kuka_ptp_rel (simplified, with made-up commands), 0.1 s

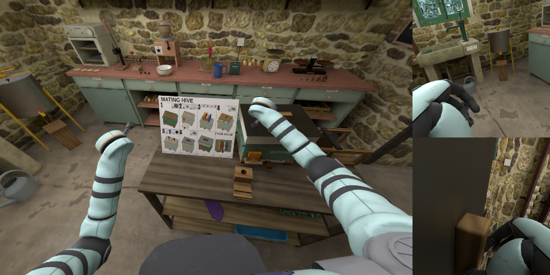R joints 45 37 -27 78 20 -107 45, 598 -418 1163, -6 -82 -57, 98 -15 11, 11, tips 13 24 104, 14 57 105, 5 38 53. L joints 21 12 -6 116 18 -126 133, 498 300 1134, 57 -5 -82, -19 -98 -7, 23, tips 14 -14 91, 14 -64 91, 5 -36 62. Torso joints 430. Base. Head -6 45. Camera 78 -10 1566, 70 -8 -71, -11 -99 0

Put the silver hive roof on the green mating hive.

R: PTP_REL {A1 -0.17, A2 -0.06, A3 -0.24, A4 -0.32, A5 -0.31, A6 0.47, A7 0.18}
R: GRIP(0.0)
L: GRIP(23.6)
